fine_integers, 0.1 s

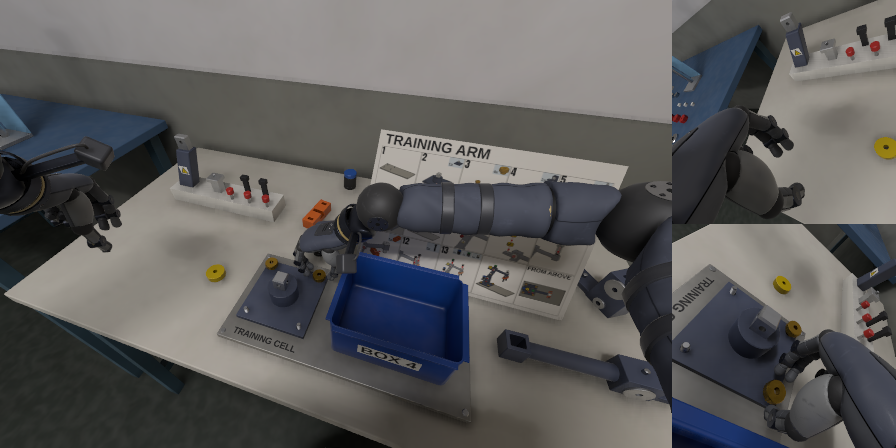R 477 50 51, 0 -1 -100, 32 95 -1, 35, tips 15 22 124, 24 72 126, 6 72 125, -10 41 66, -21 40 59. L 430 380 202, 1 0 -100, -91 -42 0, 38, tips 15 -20 124, 24 -73 125, 6 -73 125, -10 -40 66, -22 -39 60. Base. Head 2 44. Camera 132 3 526, 72 3 -70, 4 -100 0
47693,4994,5128,5145,30936,-125,3475,1518,2200,12406,2374,7199,12561,618,7151,12496,-997,4068,6567,-2116,3953,5908,42994,37960,20244,-26466,16877,-67,3788,1531,-2017,12397,2392,-7308,12542,619,-7304,12487,-987,-4006,6573,-2153,-3880,5999,0,0,0,365,7734

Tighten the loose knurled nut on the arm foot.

47733,5055,5279,238,31416,9,3493,1530,2209,12408,2375,7215,12563,617,7107,12493,-1002,4067,6568,-2173,3955,5896,43011,37949,20259,-26465,16879,-64,3819,1517,-2029,12397,2384,-7244,12544,621,-7390,12495,-988,-4005,6584,-2110,-3877,5946,1,1,1,365,7734
